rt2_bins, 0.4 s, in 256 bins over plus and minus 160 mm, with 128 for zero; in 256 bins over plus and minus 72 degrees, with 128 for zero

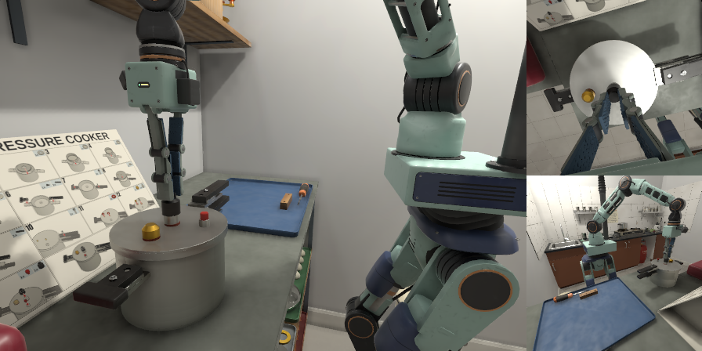R 492 338 1002, 0 0 -100, 1 -100 0, 17. Base. Camera 235 719 1124, 25 -94 -23, -97 -26 2

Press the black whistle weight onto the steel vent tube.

0 128 128 125 128 128 128 255 128 128 128
